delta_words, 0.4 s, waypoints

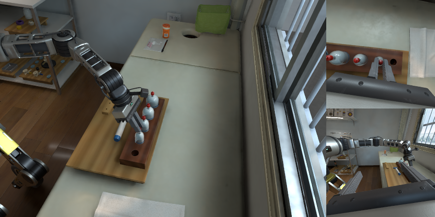R -433 530 367, 28 7 96, 93 -25 -25, 110. L -57 691 613, 41 90 -14, -32 0 -95, 13. Base. Camera 1510, 3 69 72, 100 -5 0

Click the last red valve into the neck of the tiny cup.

R right 1 tipaway 0 L down 19 tipaway 0 close 13 B501500500
